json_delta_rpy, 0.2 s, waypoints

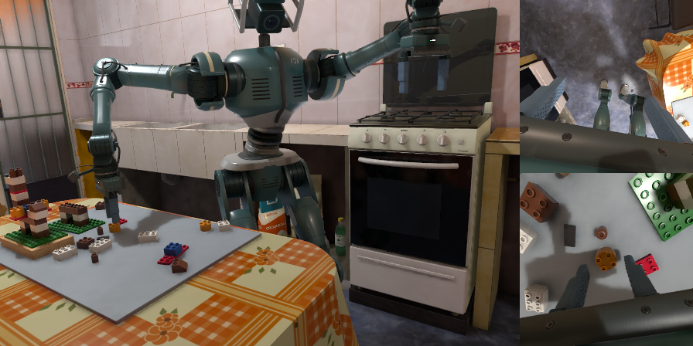R 110 -546 55, 0 -1 -100, -97 -23 0, 49. L 515 213 374, 0 0 -100, 0 -100 0, 110. Base. Camera 1267 -522 411, -91 35 -23, 37 93 -6

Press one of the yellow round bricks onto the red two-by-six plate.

{"right": {"position": {"x": 0.2, "y": -0.2, "z": -26.2}}, "left": {"position": {"x": 0.0, "y": 0.1, "z": -0.1}}, "base": {"forward": -0.3, "left": -0.1, "turn_left": 0.0}}
